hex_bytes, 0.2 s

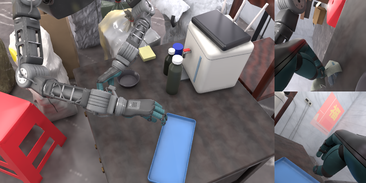R 73 728 450, 62 78 -9, 78 -62 -10, 24, tips 15 28 124, 21 66 125, 4 67 125, -12 67 122. L -139 840 627, 4 76 -65, 95 17 26, 0, tips 11 -38 125, 17 -50 125, 5 -50 126, -13 -47 122. Base. Camera 879, 0 79 62, 100 0 0

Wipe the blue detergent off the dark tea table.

800800800800800800C0D80080080080080080080080080080080080083088687F800800800FF9800800800800800800800800800800800800800800800
